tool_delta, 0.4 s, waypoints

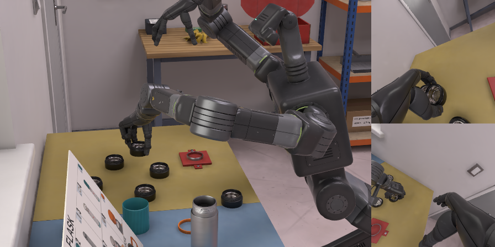R -34 447 1757, 0 100 0, -100 0 -1, 96, tips 15 -12 123, 21 106 124, 4 106 125, -13 107 122, -28 104 102. L -143 730 1593, 0 100 0, 65 0 -76, 52, tips 15 -12 124, 24 -78 126, 6 -79 126, -10 -41 56, -22 -41 51. Base. Camera 794, 0 38 93, 100 0 0

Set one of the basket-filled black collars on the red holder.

R500500501500500500500 L593548501499500507485t501481498i498510499m500508498r499499499l501500500 B500500500
